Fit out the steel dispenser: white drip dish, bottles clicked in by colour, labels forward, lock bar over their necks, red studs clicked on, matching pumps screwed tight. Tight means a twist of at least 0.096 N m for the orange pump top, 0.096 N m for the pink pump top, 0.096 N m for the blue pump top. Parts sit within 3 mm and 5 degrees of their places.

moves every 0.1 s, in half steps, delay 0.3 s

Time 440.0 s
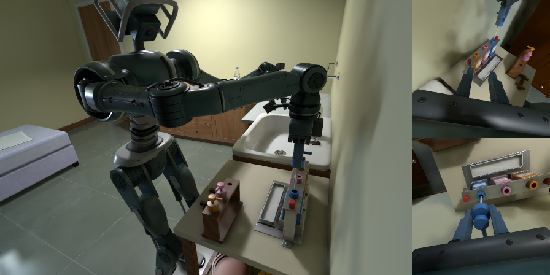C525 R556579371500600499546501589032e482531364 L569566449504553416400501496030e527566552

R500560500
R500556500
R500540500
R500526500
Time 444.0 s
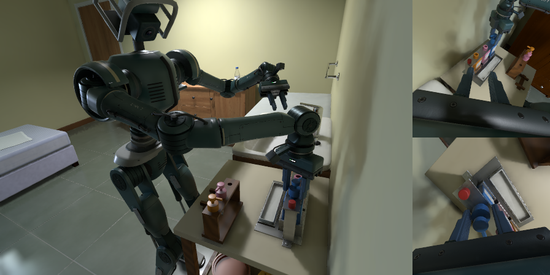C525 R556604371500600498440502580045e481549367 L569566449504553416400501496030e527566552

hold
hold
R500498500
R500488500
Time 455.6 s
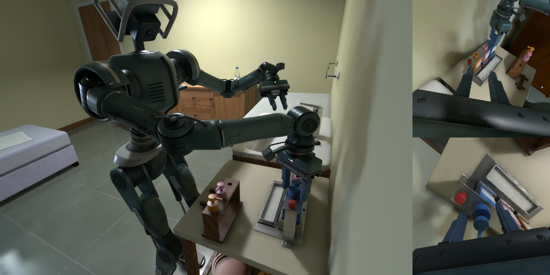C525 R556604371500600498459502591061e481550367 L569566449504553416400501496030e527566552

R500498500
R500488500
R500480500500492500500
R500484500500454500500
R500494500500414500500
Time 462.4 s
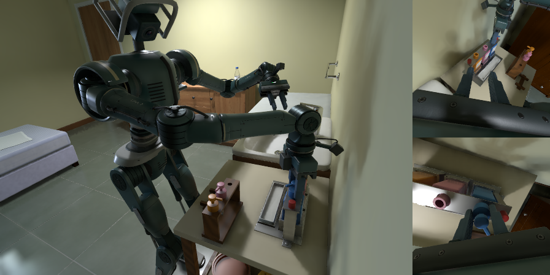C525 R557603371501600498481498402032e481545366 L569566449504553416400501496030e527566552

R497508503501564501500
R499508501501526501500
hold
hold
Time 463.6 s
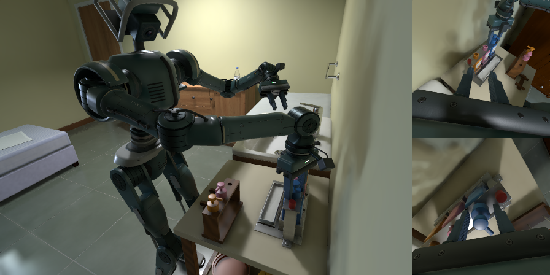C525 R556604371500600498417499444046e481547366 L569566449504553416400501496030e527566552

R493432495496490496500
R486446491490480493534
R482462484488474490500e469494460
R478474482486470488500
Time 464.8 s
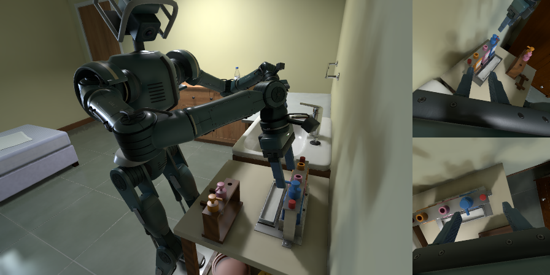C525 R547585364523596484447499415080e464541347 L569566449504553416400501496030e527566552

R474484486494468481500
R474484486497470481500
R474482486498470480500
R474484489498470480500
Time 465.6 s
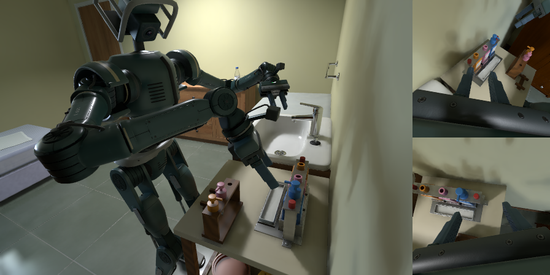C525 R535578358555584494491499400080e436542335 L569566449504553416400501496030e527566552

R472482490504470480500
R471484492505470482500
R469484490507468480500
R469482490507468480500
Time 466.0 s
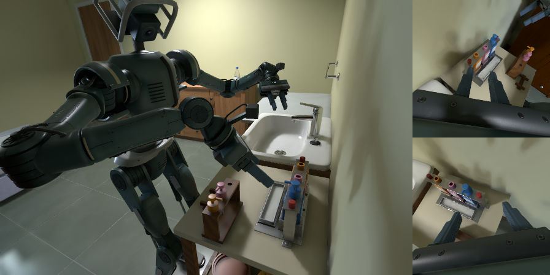C525 R529574356566575509515499401080e420541333 L569566449504553416400501496030e527566552

R472482490508470482500
R472482493509472483500
R478486493506478486500
R483488496505484490500
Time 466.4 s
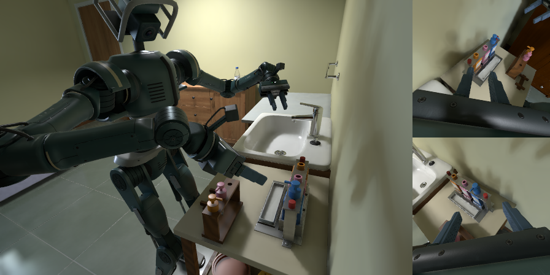C525 R523570354572564528537500407080e408540333 L569566449504553416400501496030e527566552

R492494500503490494500
hold
hold
hold
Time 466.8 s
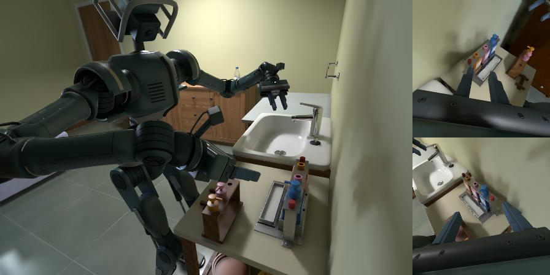C525 R518567352572554543552500414080e403540334 L569566449504553416400501496030e527566552

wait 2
B501503500
B502506500
B503508500
B503507500
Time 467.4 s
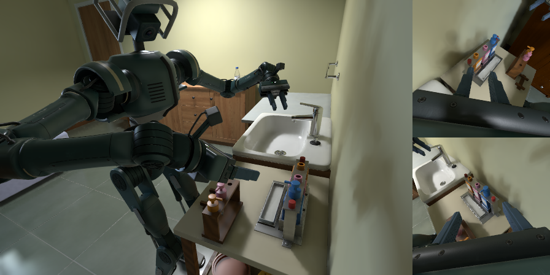C525 R517567352572554545553500415080e403540334 L569566449504553416400501496030e527566552

R500500500 B503506500
hold
hold
hold
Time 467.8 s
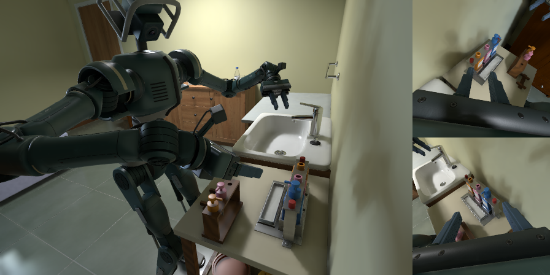C525 R520567355571554545553500415080e405540336 L571566451504553416400501496030e530566554

hold
hold
hold
hold
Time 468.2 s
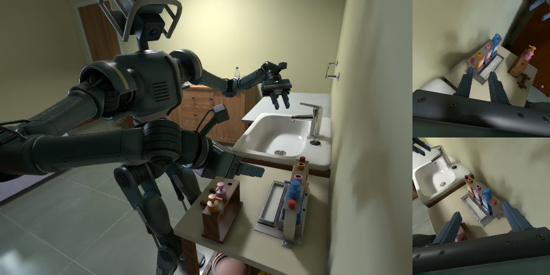C525 R520567355572554545553500415080e406540337 L572566451504553416400502496030e530566554

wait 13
R500502503499500501500 L499500499
R495508513494496508500 L489500491
R489516524491490517466 L479500484
R486524532485488522500 L485500487
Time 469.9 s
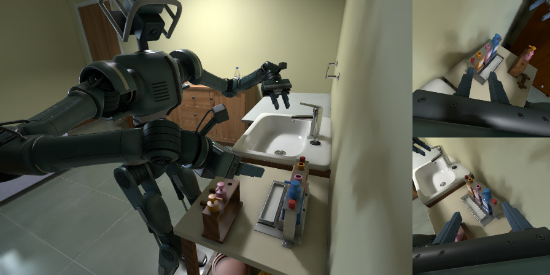C525 R520567355571554545553500415080e406540337 L572566451504553416400501496030e530566554

R481528536480488526500
R481530536479486527500
R481530536480486526500
R483530535479486525500
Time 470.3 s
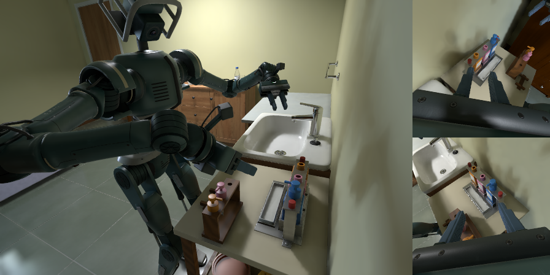C525 R517572361558569543560500420056e410540336 L569566449504554416400501496030e531567554

R482530533478486526500
R482530533478486526500
R482532533478486523500
R483532532476486522500
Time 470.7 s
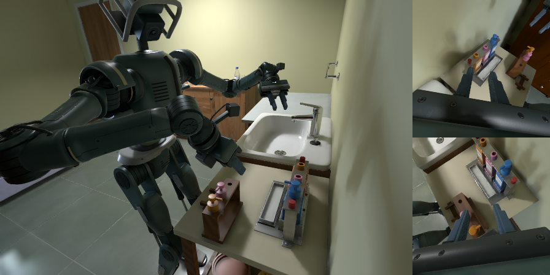C525 R514577368542583537567499426046e416540335 L569566449504553416400501496030e531567554

R483530532475486523500
R483530529475486523500
R483530526474486521500
R485532525475486520500
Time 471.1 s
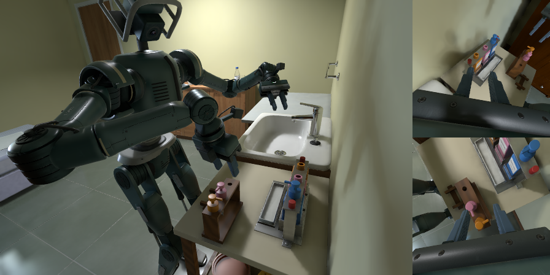C525 R510584375522594525575500433046e426541335 L569566449504553416400501496030e531567554

R486532523477488519500
R491532514481490512500
R494530505488494508500
R497520503
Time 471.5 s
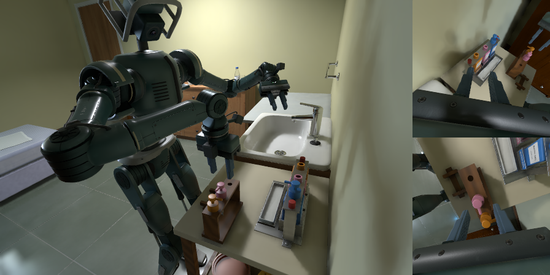C525 R506592381503600505582500442046e441543338 L569566449504553416400501496030e531567554

R500506500499498501500
R500500500
R500500500
hold
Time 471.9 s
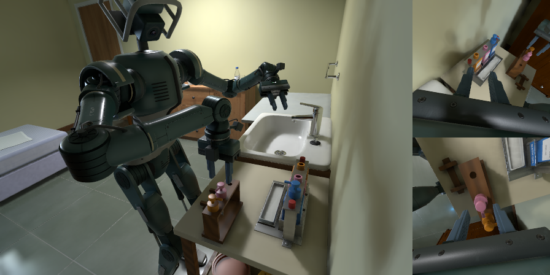C525 R505596382500600499583500445046e444544339 L569566449504553416400501496030e531567554

hold
R499520501500498500500
R500538503500494500500
R501546501
R501546501
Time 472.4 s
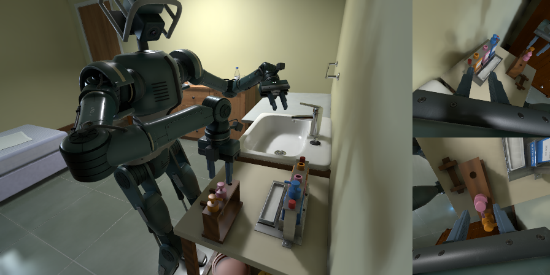C525 R505596382500600499584500445046e444544339 L569566449504553416400501496030e531567554

R499542501
R500534500e499508501
R500520500
hold
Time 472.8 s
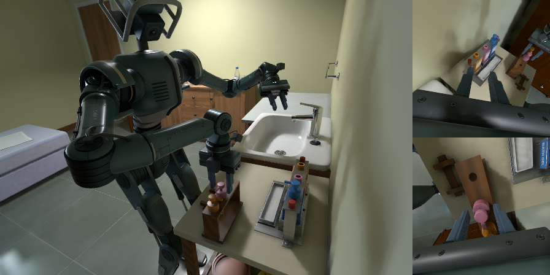C525 R505606383499600499585500448046e444548340 L569566449504553416400501496030e531567554

hold
R500498500500500500478
hold
hold
hold
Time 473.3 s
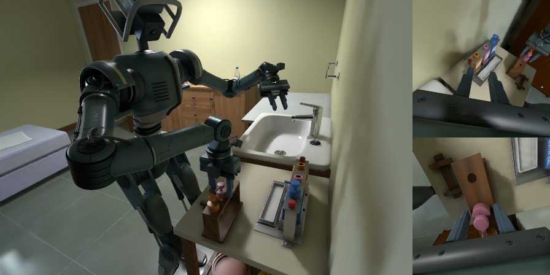C525 R505610383500600499585500448046e444549340 L569566449504553416400501496030e531567554

hold
hold
hold
R500500500500500500490
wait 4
R500466500
R500430500
R500406500
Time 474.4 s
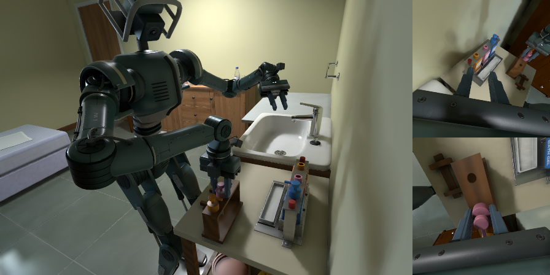C525 R505610383500600499585500448032e444549340 L569566449504553416400501496030e531567554

R500398500500496500500
R508412500501486501500
R520436501501474501500
R532456503500466500500
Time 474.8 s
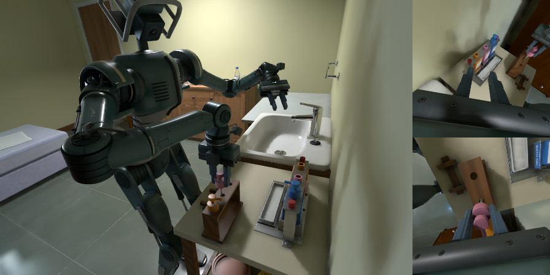C525 R505597383500600499585500448032e444544339 L569566449504553416400501496030e531567554

R542470505500462500500
R548478505500460500500
R549482504500460500500
R549486504499462499500
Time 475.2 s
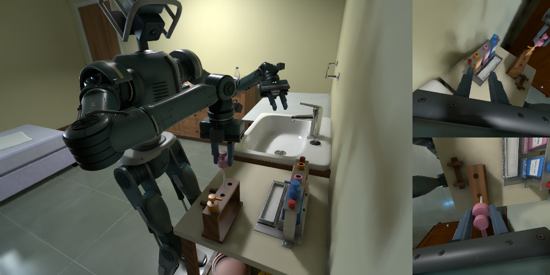C525 R511581383500600499594500466032e452538341 L569566449504553416400501496030e531567554

R551488505499462499500
R552488504499462499500
R552490504500462500500
R552492504500462500500
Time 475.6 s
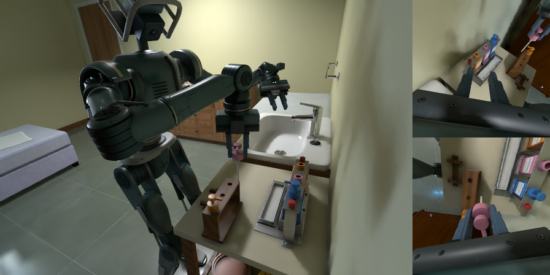C525 R521577384499600499600501495032e461536345 L569566449504553416400501496030e531567554

R554492505499462499500
R554492505500462497500
R552494507501460499500
R551496505500460500500
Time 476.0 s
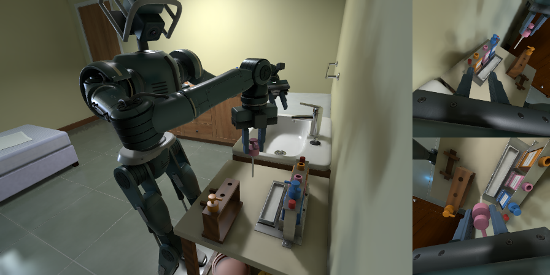C525 R531575385499600499598501521032e467534349 L569566449504553416400501496030e531567554

R554498505499462499500
R554498505499462499500
R552498504500462500500
R552500504500462500500
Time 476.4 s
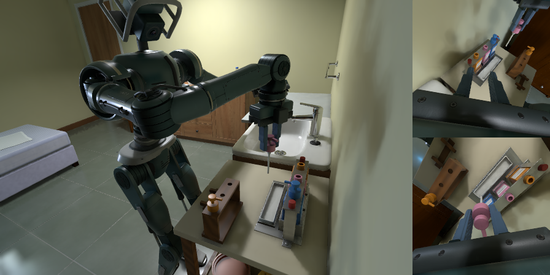C525 R543574386500600499587501549032e476532356 L569566449504554416400501496030e531567554

R554502505499460499500
R552504507499462499500
R548508505500464500500
R535516503500472500500
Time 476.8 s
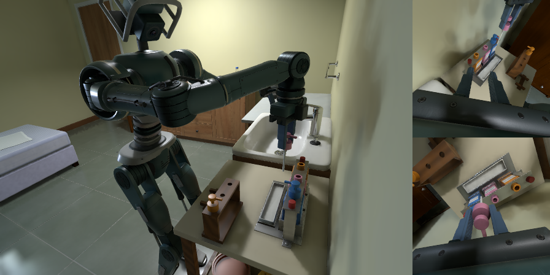C525 R556573387500600498567501574032e486530368 L569566449504554416400501496030e531567554

R520522501500482497500
R508516500
R501508499500498500500
R500502500
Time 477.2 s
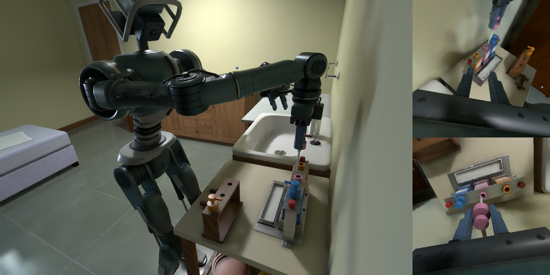C525 R565576388500600498548502588032e491529377 L569566449504553416400501496030e531567554

hold
hold
R500508500500498500500
R500518500500496500500
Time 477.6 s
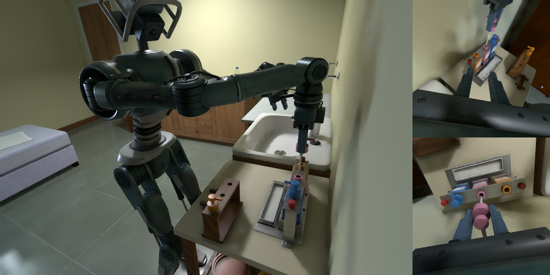C525 R566578388500600498546501589032e491530377 L569566449504553416400501496030e531567554

R500536500500496500500
R500550500
R499560501
R499560501
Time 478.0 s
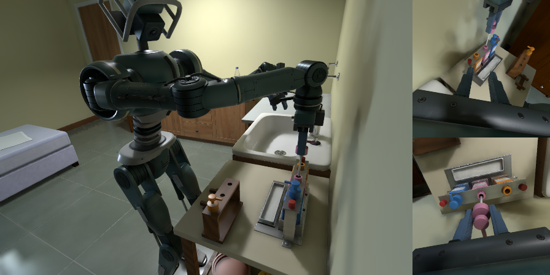C525 R566580388500600498544502590032e491531377 L569566449504553416400501496030e531567554

R500560500
R500556500
R500542500
R500524500
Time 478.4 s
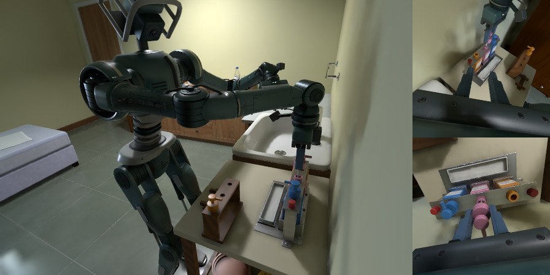C525 R565593388500600498544502590032e491537377 L569566449504553416400501496030e531567554

R500516500
R500516500
R500510500
R500508500
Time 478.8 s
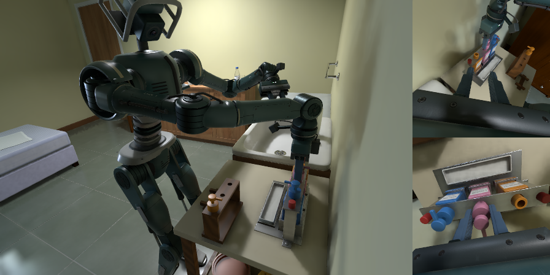C525 R565601388500600498544502590032e491541378 L569566449504553416400501496030e531567554

hold
hold
R500508500500546500500
R500508500500592500500
R500508500500610500500
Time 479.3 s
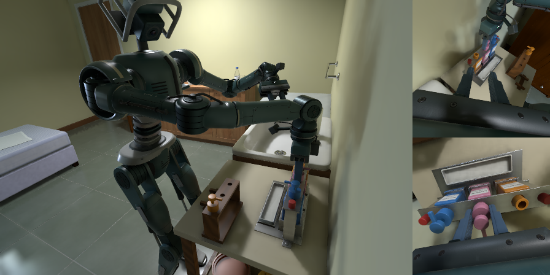C525 R565602388500600498544502590032e491542378 L569566449504553416400502496030e531567554

R500508500500612500500
R500508500500612500500
R500510500500612500500
R500510500500612500500
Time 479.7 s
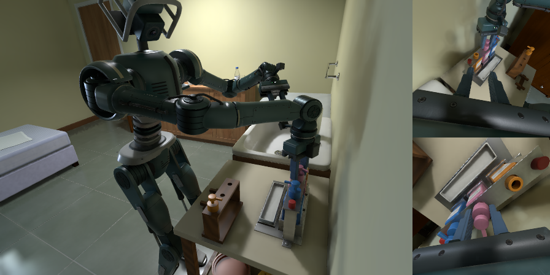C525 R566602388500600498589501546032e491542379 L569566449504553416400501496030e531567554

R500510500500612500500
R499510499500612500500
R499510499500612500500
R499510499500612500500
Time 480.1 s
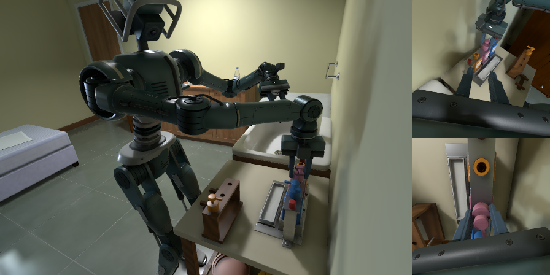C525 R566602388500600498594499465032e491543379 L569566449504553416400502496030e531567554

R497510500500612500500
R497510500500612500500
R497510500500612500500
R499510501500612500500
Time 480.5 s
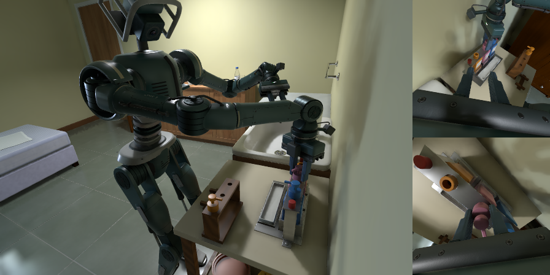C525 R566602388500600498538498407032e491543379 L569566449504553416400502496030e531567554

R499510501500612500500
R499510501501612501500
R499510501501612501500e498514504
R499510501500612500500e500516503
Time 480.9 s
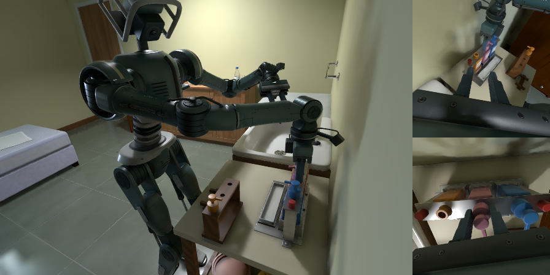C525 R566602388501600498457499410032e491544379 L569566449504553416400502496030e531567554

R499510501500612500500
R499510501501612501500
R499510501500612500500
R499510501500612500500
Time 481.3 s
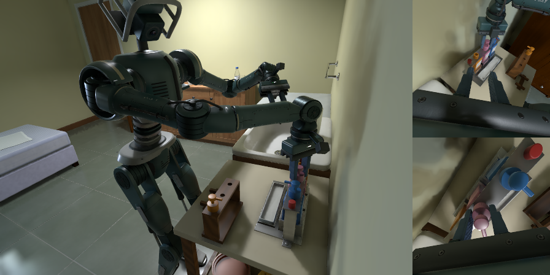C525 R566602387501600498404500470032e491545379 L569566449504553416400502496030e531567554

R499510501501608499500
R500510500501586499500
R500510500500562500538
R500510500500534500500
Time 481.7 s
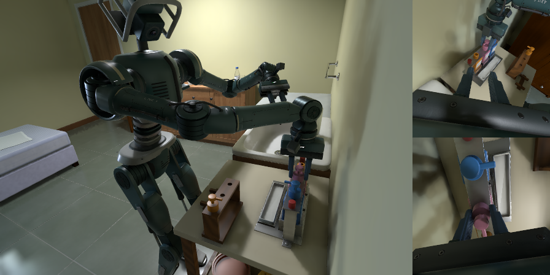C525 R566602387500600498413501550032e491546380 L569566449504553416400502496030e531567554

hold
R500498500
hold
hold
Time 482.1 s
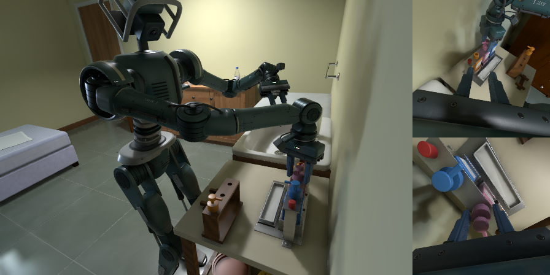C525 R566604388500600498439502579053e491548380 L569566449504553416400501496030e531567554

R500500500500494500500
R500500500500456500500
R500500500500414500500
R500500500500396500500
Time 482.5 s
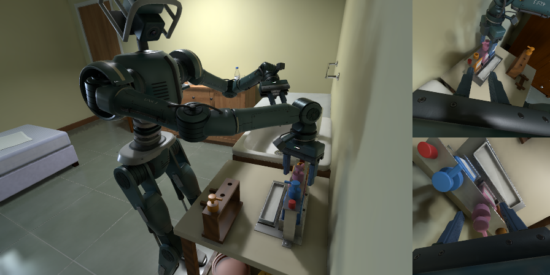C525 R565604388500600498438502579070e491547380 L569566449504553416400501496030e531567554

R500500500500394500500
R501500501500394500500
R501500501500394500500
R501500501500394500500
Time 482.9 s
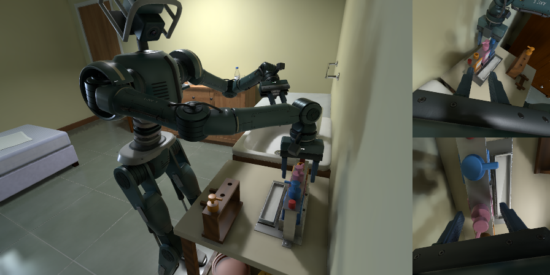C525 R565604388500600498404501528070e490547379 L569566449504553416400501496030e531567554

R500500500500394500500
R500500500500394500500
R500500500500392500500
R500500500500392500500
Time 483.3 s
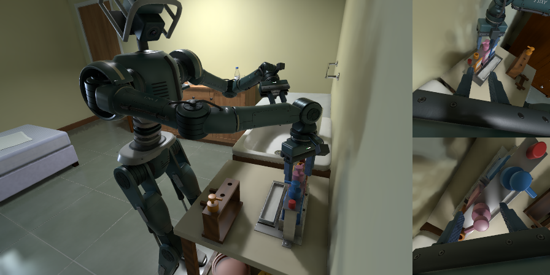C525 R566604388500600498413500451070e491546379 L569566449504553416400501496030e531567554

R500500500500392500500
R500500500500394500500
R500500500500394500500
R500500500500394500500
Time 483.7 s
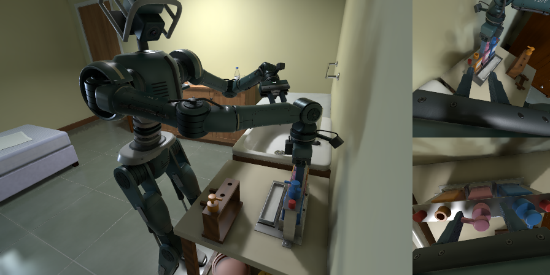C525 R566604388500600499475499403070e491545379 L569566449504553416400501496030e531567554

R500500500500400500470
R500496500500436500500
R500494500
hold
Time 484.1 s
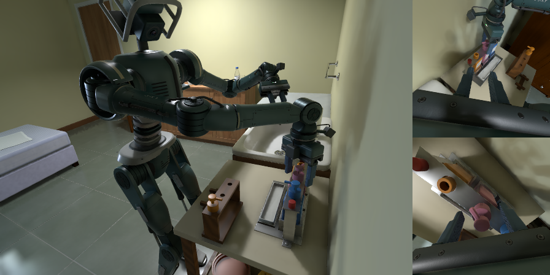C525 R566604388500600498552499414070e491544379 L569566449504553416400501496030e531567554

R500498500
R500498500500500500487
R500500500
hold
